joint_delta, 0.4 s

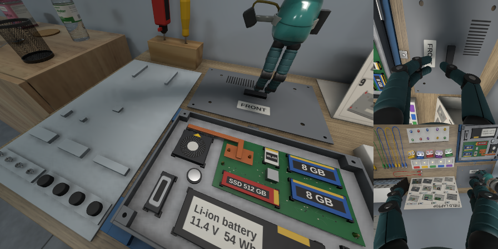R joints 150 92 -101 89 -61 115 119, 398 -388 485, 0 0 -100, 0 100 0, 126, tips 0 -75 146, 12 74 147, -12 74 147. L joints 88 20 -68 70 -106 88 67, 508 -33 62, -1 0 -100, 100 1 -1, 16, tips 0 17 145, 12 -16 147, -12 -16 146. Torso joints 454. Base. Head 22 49. Camera 179 29 237, 61 24 -75, 37 -93 0

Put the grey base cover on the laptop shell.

L513459497367499470416502t500501500i500499500m500499501 B500500500
